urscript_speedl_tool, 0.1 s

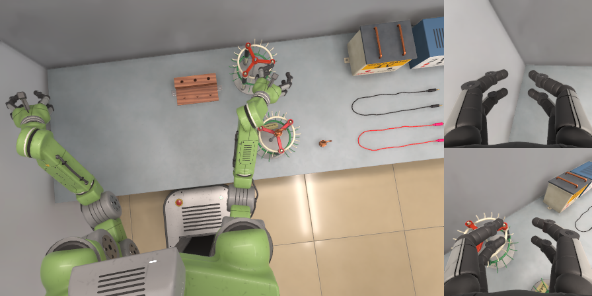R 174 1073 375, 43 55 72, 86 0 -51, 48, tips 18 -32 147, 18 32 147, -18 32 147, -18 -32 147. L -629 956 255, -50 61 62, 87 38 32, 34, tips 18 25 147, 18 -25 147, -18 -26 146, -18 27 146. Base. Camera 1345, -2 99 11, 100 2 0

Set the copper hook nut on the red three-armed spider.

speedl(in_tool([0.007, 0.213, -0.056, 0.38, -0.01, -0.26]), a=5) # right
rq_move(159) # right
set_thumb([0.000, 0.000, 0.000]) # right
set_index([0.000, 0.000, 0.000]) # right
set_middle([0.000, 0.000, 0.000]) # right
set_ring([0.000, 0.000, 0.000]) # right
speedl(in_tool([0.002, 0.003, 0.000, 0.00, 0.00, 0.00]), a=5) # left
rq_move(187) # left
set_thumb([0.000, 0.000, 0.000]) # left
set_index([0.000, 0.000, 0.000]) # left
set_middle([0.000, 0.000, 0.000]) # left
set_ring([0.000, 0.000, 0.000]) # left
set_base([0.000, 0.000, 0.00])
